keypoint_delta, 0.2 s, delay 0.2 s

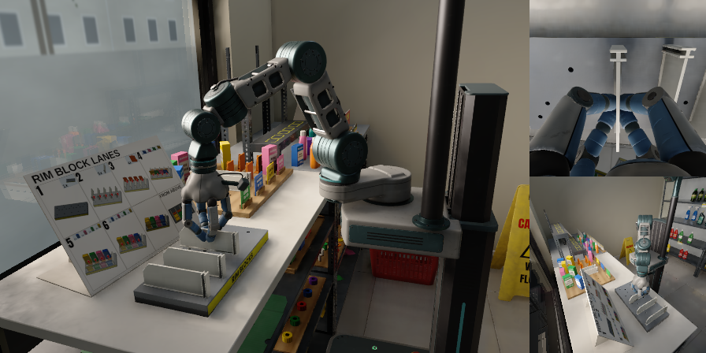R -151 435 902, -1 100 -1, -91 -2 -42, 3, tips 0 -11 156, 11 0 156, 0 11 156, -11 0 156. Base. Camera 1395, -1 31 95, 100 4 0

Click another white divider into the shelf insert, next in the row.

R499509500497501497505501501t500524484i463500469m499462469r538500469 B500500500
